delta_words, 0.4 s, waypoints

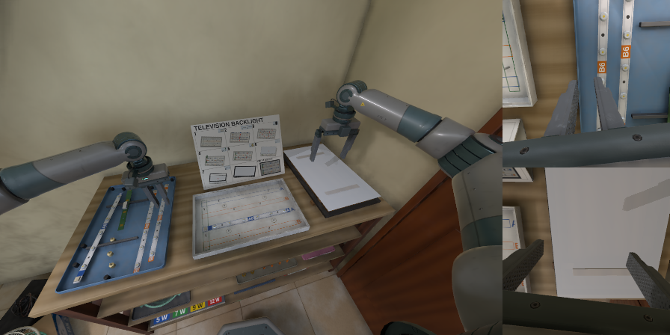R 328 436 571, 0 100 0, 99 0 14, 128. L -347 533 402, 1 100 -1, -94 1 -35, 25. Base. Camera 610, 0 66 75, 100 0 0

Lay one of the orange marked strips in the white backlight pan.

R right 0 tipaway 0 L left 31 down 29 away 4 cw 8 B500501500
